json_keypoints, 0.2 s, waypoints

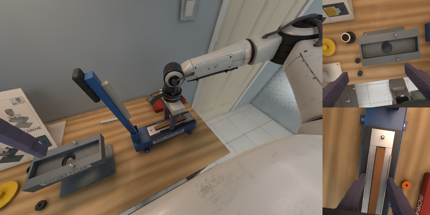R 405 -192 81, 0 -1 -100, 100 -2 0, 48. L 340 250 272, 0 0 -100, 0 -100 0, 128. Base. Head -24 47. Camera 143 -32 517, 62 -28 -73, -41 -91 0
{"right": {"points": [405.5, -191.1, 201.1, 371.2, -191.3, 81.3, 438.8, -192.3, 81.0]}, "left": {"points": [339.8, 249.7, 391.8, 339.8, 175.7, 271.8, 339.7, 323.7, 271.8]}, "base": [0.0, 0.0, 0.000], "head": [-0.418, 0.822]}

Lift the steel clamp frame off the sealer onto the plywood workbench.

{"right": {"points": [404.9, -192.3, 201.7, 376.1, -191.7, 81.7, 433.6, -191.9, 81.7]}, "left": {"points": [339.6, 250.3, 391.3, 339.6, 176.2, 271.3, 339.5, 324.2, 271.2]}, "base": [-0.6, 0.0, 0.000], "head": [-0.420, 0.820]}
